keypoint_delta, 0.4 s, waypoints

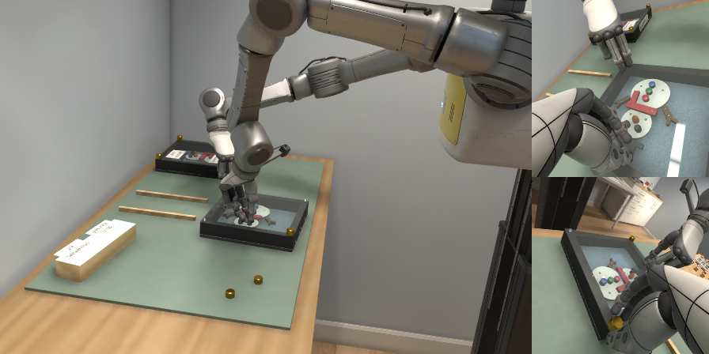R -65 568 1447, 0 100 0, 39 0 -92, 22, tips 16 32 134, 26 70 135, 7 71 136, -11 44 64. L -8 565 1237, 25 97 1, 60 -15 -79, 5, tips 17 -40 135, 26 -61 135, 7 -61 135, -11 -43 71. Base. Camera 635, 2 35 94, 100 -6 0

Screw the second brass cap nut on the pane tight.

R498501499506500492497500511t501504500i499496500m500492500r500499508 L501507499507497492496500507t500500500i500499500m501484506r500500500 B500500500
